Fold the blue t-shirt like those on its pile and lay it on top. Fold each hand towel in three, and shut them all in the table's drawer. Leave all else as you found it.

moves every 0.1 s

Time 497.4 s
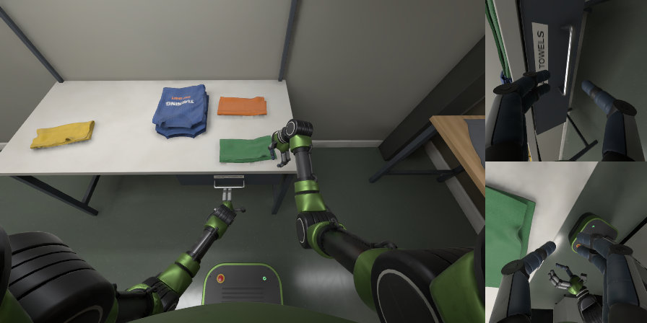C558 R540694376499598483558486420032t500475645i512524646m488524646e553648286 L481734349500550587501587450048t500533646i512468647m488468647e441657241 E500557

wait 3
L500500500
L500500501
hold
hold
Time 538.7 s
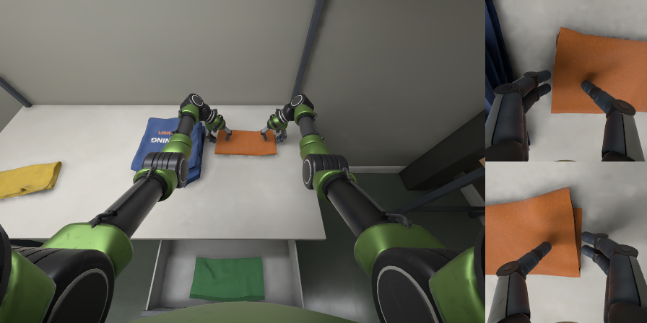C558 R536692406491600503600509498045t500468645i512531646m488530646e556621318 L472692406509599503600491497046t500532646i512469647m488469647e446620320 E500557

R500510498 L500510498500500500500
hold
hold
hold
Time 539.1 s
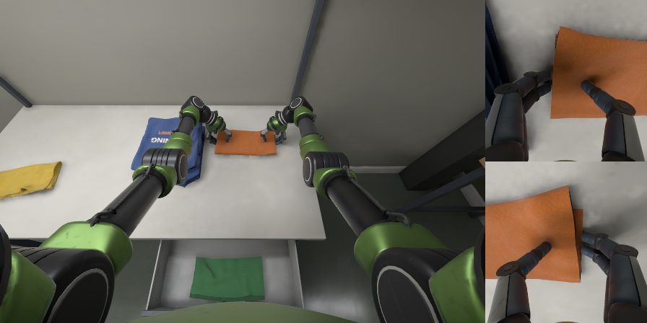C558 R536695406490599504600510498045t500468645i512531646m488530646e556620320 L472695407510599504599490497045t500532646i512469647m488469647e446618322 E500557

Rt500499500 Lt500501500
Rm500501500
hold
Rt500504500i500495500m500495500 Lt500495500i500505500m500505500
R498501498m500495500 L501501497
R497501498t500505500i500495500m500495500 L502501497i500505500m500505500
